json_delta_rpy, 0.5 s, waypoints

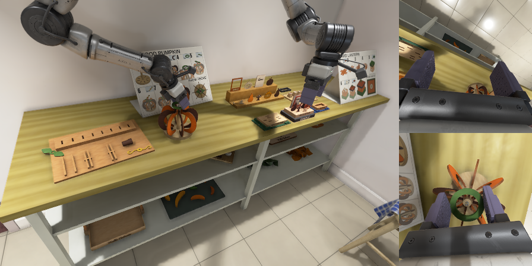R 8 -55 149, 1 50 -87, 100 -4 -1, 55. L 413 164 280, 5 -4 -100, 12 -99 4, 94. Base. Camera 612 -541 555, -57 58 -59, 67 74 7

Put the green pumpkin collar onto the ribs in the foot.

{"right": {"position": {"x": 0.0, "y": 0.0, "z": -18.0}, "rotation": {"roll": 0.0, "pitch": -0.5, "yaw": 0.3}, "grip": 0.53}, "left": {"position": {"x": 0.0, "y": 0.0, "z": 1.0}}, "base": {"forward": 0.0, "left": -0.1, "turn_left": 0.0}}
